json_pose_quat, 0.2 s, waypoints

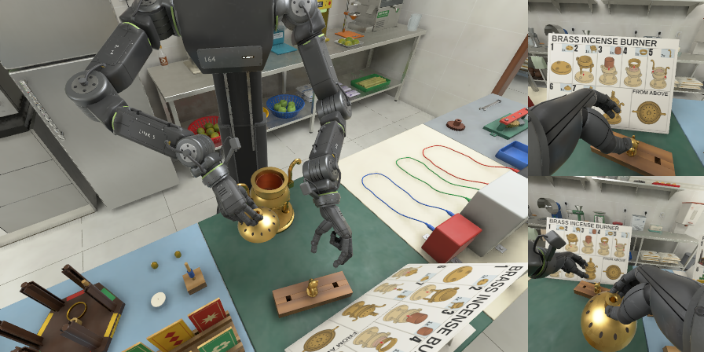R 562 53 222, -8 56 -82, 98 17 2, 19, tips 12 26 104, 18 57 107, 2 57 107, -8 34 56, -18 32 50. L 649 210 154, 51 -43 -74, -64 -77 0, 44, tips 13 -12 105, 20 -70 106, 5 -68 105, -8 -34 56, -17 -33 50. Base. Camera 942 69 705, -72 1 -69, 5 100 -4
{"right": {"position": [0.562, 0.053, 0.222], "rotation": [0.220, -0.612, -0.734, -0.199], "gripper": 0.019, "thumb": [0.012, 0.026, 0.104], "index": [0.018, 0.057, 0.107], "middle": [0.002, 0.057, 0.107], "ring": [-0.008, 0.034, 0.056], "little": [-0.018, 0.032, 0.050]}, "left": {"position": [0.649, 0.210, 0.154], "rotation": [0.125, 0.878, -0.319, 0.336], "gripper": 0.044, "thumb": [0.013, -0.012, 0.105], "index": [0.020, -0.070, 0.106], "middle": [0.005, -0.068, 0.105], "ring": [-0.008, -0.034, 0.056], "little": [-0.017, -0.033, 0.050]}, "base": [0.000, 0.000, 0.000]}

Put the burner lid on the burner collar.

{"right": {"position": [0.510, 0.072, 0.255], "rotation": [0.226, -0.554, -0.782, -0.175], "gripper": 0.004, "thumb": [0.014, 0.046, 0.097], "index": [0.017, 0.048, 0.104], "middle": [0.003, 0.049, 0.104], "ring": [-0.008, 0.034, 0.055]}, "left": {"position": [0.650, 0.209, 0.151], "rotation": [0.123, 0.878, -0.318, 0.337], "gripper": 0.045, "thumb": [0.013, -0.011, 0.105], "index": [0.020, -0.069, 0.106], "little": [-0.018, -0.032, 0.050]}}
